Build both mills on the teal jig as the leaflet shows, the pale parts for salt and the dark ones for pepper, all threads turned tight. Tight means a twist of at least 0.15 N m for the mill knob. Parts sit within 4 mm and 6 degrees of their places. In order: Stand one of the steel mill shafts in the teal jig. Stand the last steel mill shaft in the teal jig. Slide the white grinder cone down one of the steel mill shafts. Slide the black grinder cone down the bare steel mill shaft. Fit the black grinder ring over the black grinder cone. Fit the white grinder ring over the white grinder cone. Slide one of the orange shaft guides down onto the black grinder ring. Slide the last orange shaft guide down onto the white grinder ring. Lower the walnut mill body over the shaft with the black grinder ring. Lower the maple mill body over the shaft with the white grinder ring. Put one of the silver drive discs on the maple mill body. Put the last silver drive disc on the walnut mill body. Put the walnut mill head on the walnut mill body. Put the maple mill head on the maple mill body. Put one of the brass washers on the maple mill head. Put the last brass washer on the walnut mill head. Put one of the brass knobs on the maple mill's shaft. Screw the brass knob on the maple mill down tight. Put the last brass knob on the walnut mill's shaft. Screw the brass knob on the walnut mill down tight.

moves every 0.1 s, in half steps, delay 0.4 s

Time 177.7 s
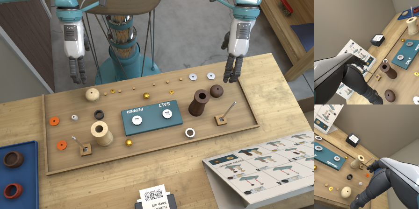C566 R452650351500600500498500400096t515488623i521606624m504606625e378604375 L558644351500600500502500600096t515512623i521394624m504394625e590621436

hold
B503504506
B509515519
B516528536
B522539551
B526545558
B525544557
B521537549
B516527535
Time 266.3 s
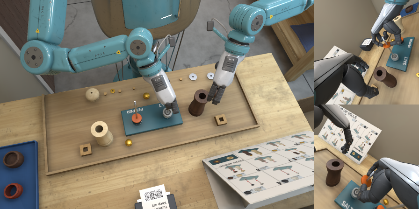C566 R518670328530595508532497405017t517525606i518568608m506545563e421642350 L552661337500600500526500597063t515492624i523414626m506414625e620617401

R498554500
R500530502
R500512502
R500504500
hold
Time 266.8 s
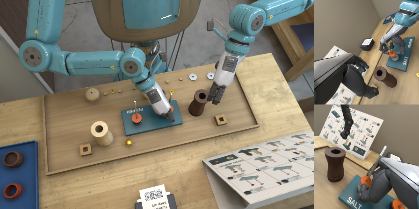C566 R518688328536593510532498405017t517525606i518568608m506545563e419650357 L552661337500600500526500597063t515492624i523414626m506414625e620617401

hold
R500500500500500500500
hold
hold
hold
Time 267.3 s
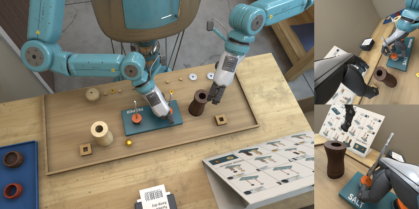C566 R518690328536593510532497405017t518525606i518568607m506545563e419650357 L552661337500600500526500597063t515492624i523414626m506414625e620617401

R500502500t500502499i500496499 L482496496
Rt500501500i500499500 L465492490499500498500
Rt500499500i500501500 L464498489
R498500500t500498500i500502500 L473506494
R494488499t500497500i500503500 L486508497
R489472495t500497500i500503500 L494504499
R483454494t499495500i499506500m500499504
R479440495m500499507
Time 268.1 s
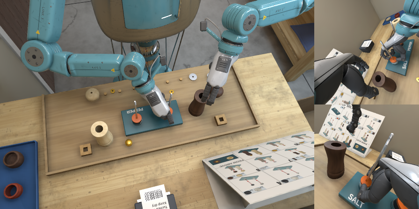C566 R518690328536593510532497405017t518524606i518569607m506545563e419650357 L546660336501600500526500597063t515492624i523414626m506414625e615618395

R484430496501496504500m500499507
R491426496500494510500m500500506
R485414492497494514500m500500504e505448460
R470404487494492515500m500500503e495436460
R448410477494492515500e474434471
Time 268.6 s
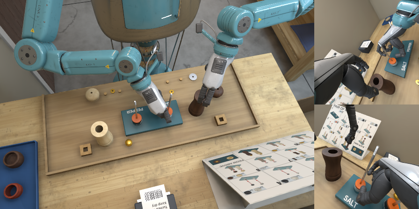C566 R514679327536593510533497406026t517518606i517575608m506543568e416645354 L544661335501600500526500597063t515492624i523414626m506414625e615619395

R431426471494492515500
R416450465494492515500
R404472461496490516500
R401494460494490515500
R401510458494492515500
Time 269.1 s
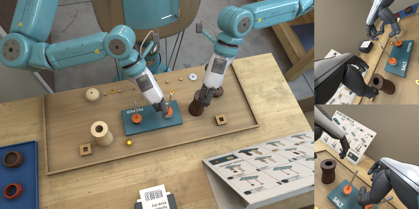C566 R505657324524597508539498408027t517518606i517576607m506543574e411630346 L544661335501600500526500597063t515492624i523414626m506414625e615619395

R401524460494492515500
R406532461494492515500
R422536467493492513500
R442536476493494511500
R468522488
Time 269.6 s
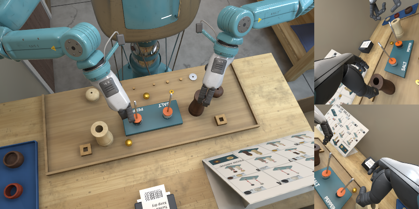C566 R479653313510599504547499412027t517518606i517576607m506543574e392621355 L544661335501600500526500597063t515492624i523414626m506414625e615619395

R491508496
hold
hold
hold
Rt500499504i500503506m500500505
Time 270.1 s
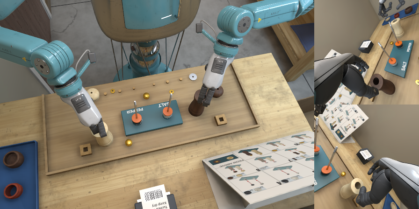C566 R463661307501600500551500414027t517518606i517576607m506543574e385620361 L544661335501600500526500597063t515492624i523414626m506414625e615619395

Rt501491512i501513514m499503521
R500500500t502481516i502523516m498525542
Rt499474512i504524509m500549543
Rt498479505i505512503m501558528
Ri505503501m502535510
Rt499496499i504502500m501519501
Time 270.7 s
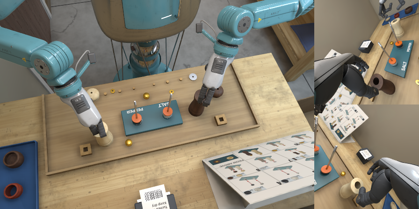C566 R463661307501600500551500414037t517513615i517585619m506544588e385620361 L544661335501600500526500597063t515492624i523414626m506414625e615619395

Rm500508500
hold
Rt499502501i500500501m500500499
Rt499511502i500491501m500493500 L502514500
Rt500516501i500485501m500489500 L502538499
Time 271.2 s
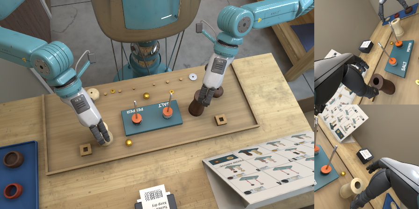C566 R463661307501600500551500414096t516488623i523604625m506603626e385620361 L544661335501600500526500597063t515492624i523414626m506414625e615619395

Rm500488500 L502548499501500502500
Rt500510500i500491500m500488500 L502542500
Rt500504500i500496500m500495500 L502536500500500500500
Rt500503500i500496500m500495500 L500532500
Rt500504500i500501500m500499500 L500524500
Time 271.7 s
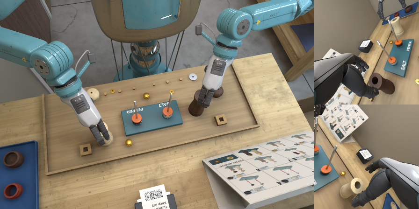C566 R463661307501600500551500414080t515501625i524593626m506597625e385620361 L545666335501600500526500597063t515492624i523414626m506414625e615622396

Rt500508500i500499500m500498500 L500510500
Rt500501500
Rt500497500m500498500
Li500499500m500501500
Lt500495500i500504500m500505500
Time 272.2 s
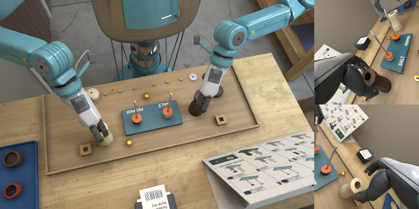C566 R463661307501600500551500414065t515508625i524588626m506588625e385620361 L545674335500600500526500596063t515492624i523414626m506414625e614626398

Rt500499500 L500500500500502500500
Lm500505500
L500500500500500500500t500496500i500504500m500505500
L500500500500498500500t500496500i500504500m500505500
Lt500496500i500505500m500505500
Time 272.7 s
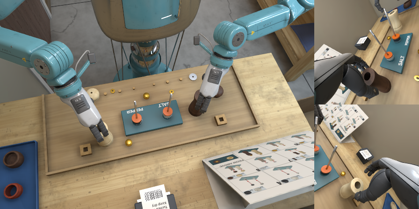C566 R463661307501600500551500414064t515507625i524587626m506587625e385620361 L545674335500600500526500596059t515490624i523416626m506417625e614626398

Lt500496500i500505500m500505500
Lt500496500i500505500m500505500
Lt500501500i500506500m500501500
L500502500t500499500i500501500m500501500
Lt500492499i500503499m500504499
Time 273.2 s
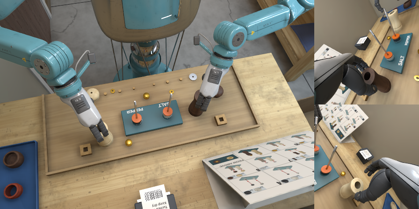C566 R463661307501600500551500414064t515507625i524587626m506586625e385620361 L545674335500600500526500597047t515485625i523422626m506424625e614626398

Lt501484498i500505499m500507498
L500492500t501482497i499507499m500507498
L500480500t501484497i499507499m500507498
L500466500t501483497i499509498m500509497e504478493
L500456500e504472491
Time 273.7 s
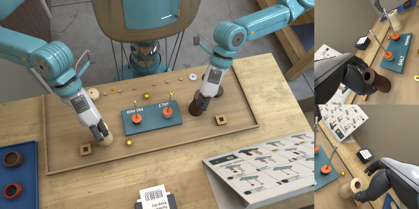C566 R463661307501600500551500414064t515507625i524587626m506586625e385620361 L545674335500600500526500596042t515483624i524425625m506427625e614626398

L498436500e503466488
L495414497e500458482
L489400495
L483394494
L476394488
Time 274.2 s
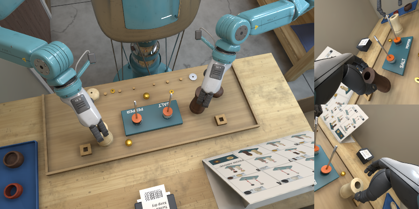C566 R463661307501600500551500414064t515507625i524587626m506586625e385620361 L545664335500600500526500597041t516483624i524426625m506427625e615620396

L467396484
L453404481
L442412476e445444446
L429426469e435444445
L418442464
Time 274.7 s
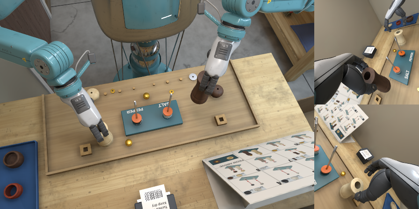C566 R463661307501600500551500414064t515507625i524587626m506586625e385620361 L539637333500600500526500596041t516483624i524426625m506427625e610607387

L408462462
L403478458
L401496458
L401512458
L413524461
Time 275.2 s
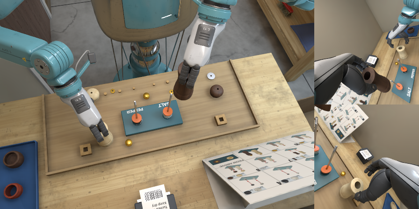C566 R463661307501600500551500414064t515507625i524587626m506586625e385619361 L520619325500600501526499596041t516483624i524426625m506427625e592594372

L431530469
L459524482
L485510492
L499502498
hold
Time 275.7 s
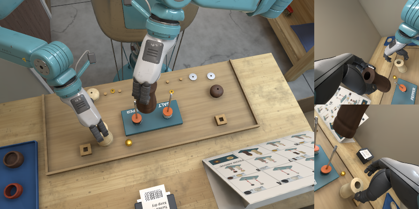C566 R463661307501600500551500414064t515507625i524587626m506586625e385619361 L496622315500600501526499596041t516483624i524426625m506427625e568594364

hold
L498502510
L492506523
L489508530e504498501
L486510532
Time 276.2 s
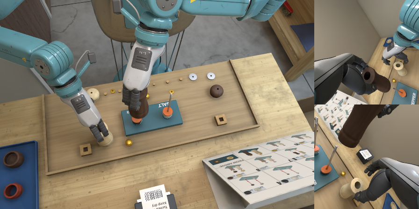C566 R463661307501600500551500414064t515507625i524587626m506586625e385619361 L494624314500600500526500596041t516483624i524426625m506427625e566594364

L488518526
L492528517
L498540508
L500552502
L500566502
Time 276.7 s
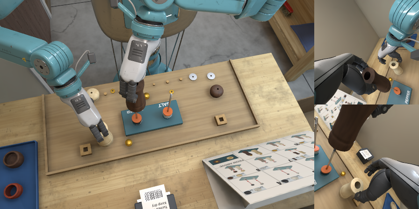C566 R463661307501600500551500414064t515507625i524587626m506586625e385619361 L491626320500600500526500596041t516483624i524426625m506427625e567595364

L500576500
L500574500
L500564500e503530503
L500542500
L500518500
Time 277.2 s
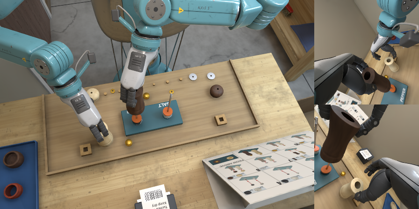C566 R463661307501600500551500414064t515507625i524587626m506586625e385619361 L491642321500600500526500596041t516483624i524426625m506427625e568604364

hold
hold
L500512500
L500526502
L500534502
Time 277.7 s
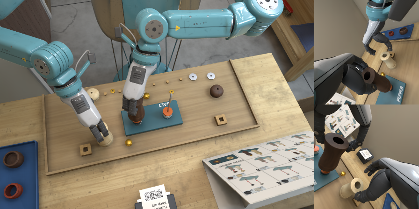C566 R463661307501600500551500414064t515507625i524587626m506586625e385620361 L491651321500600500526500596041t516483624i524426625m506427625e568609365

L500532502
L500524500
L500514500
L500508500
hold
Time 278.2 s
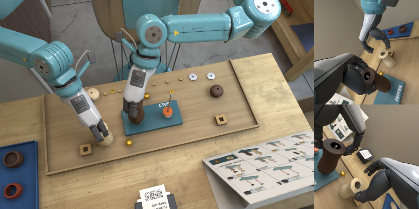C566 R463661307501600500551500414064t515507625i524587626m506586625e385620361 L490658322500600500526500596041t516483624i524426625m506427625e568613365

L500504500
L500504498
L500504498
L500504498
L500504500
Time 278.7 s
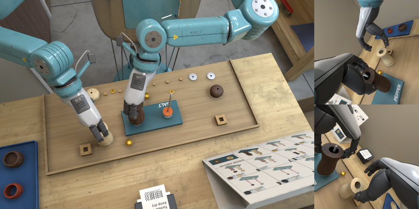C566 R463661307501600500551500414064t515507625i524587626m506586625e385620361 L490660322500600500526500596041t516483624i524426625m506427625e568614365

L500504500
hold
L500502500
hold
hold
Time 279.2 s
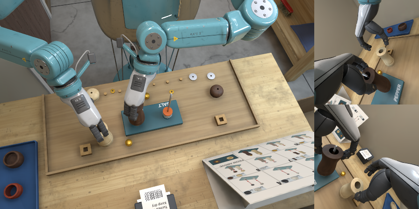C566 R463661307501600500551500414064t515507625i524587626m506586625e385620361 L491661321500600500526500596041t516483624i524426625m506427625e568615366

R500522502 L500512500
R500544502500500502500 L500524500
R500548502 L500528502
R500540500 L500526502
R500534500e502506500 L500520500e500504500
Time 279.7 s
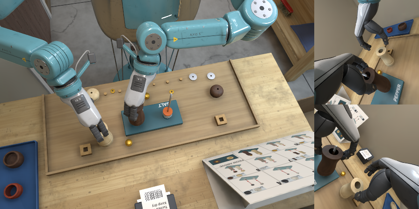C566 R463662307501600500551500414064t515507625i524587626m506586625e385620361 L491663321500600500526500596041t516483624i524426625m506427625e568616366

R500530500 L500514500m500508499
R500516498 L500508500
R500506500
hold
hold
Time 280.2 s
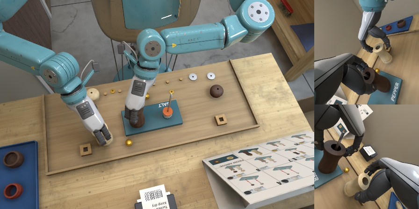C566 R463673307500600500551500414064t515507625i524587626m506586625e385623362 L491669322500600500526500596041t516483624i524426625m506427625e568618366

R500500500502502500500t500502500i500498500m500497500 Lt500487498i499507499m500506498
Rt500504500i500496500m500495500 L500500500t500496500i500502500m500502500
R500500500t500504500i500496500 Lt500501500i500499500m500499500
Rt500504500i500496500m500495500 Lt500501500i500499500m500499500
Rt500504500i500495500m501495500 Lt500501500i500498500m500498500
Rt500504500i500495500m501495500 L500498500t500502500i500498500m500498500
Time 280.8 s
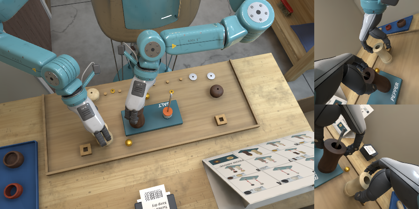C566 R463674307500600501550501414062t515508625i524586626m506585625e386624362 L491669322500600500526500597041t516483624i524426625m506427626e568618366

Rt500504500i500495500m500495500 L500486500t500505500i500494500m500493500
Rt500504500i500495500m500495500 L500470500t500509500i500490500m500489500
Rt500504500i500495500m500495500 L504450499500504500500t500507500i500492500
R500502500t500499500i500494500m500500499 L514438501500506500500t500504500m500495499
Rt500503499i500498499m500498499 L538430511500510500500
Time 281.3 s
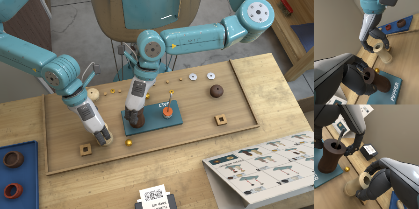C566 R463674307500600501550501414049t515514625i524578626m507578625e386624362 L491669322500600500526500596047t515486625i524423625m506424626e568618366

R500500500t500510499i499497499m500496499 L564430526500514500500e575460514
R500488502t501517497i499495498m500493498 L583444538500516500500e594468527
R500474500t501517497i499493499m500493498 L592462547500516500500e602480539
R500462500i499492499m500491498 L595480551500516500500e605492552
R502452500i499491499 L596494556500516500500e604498564
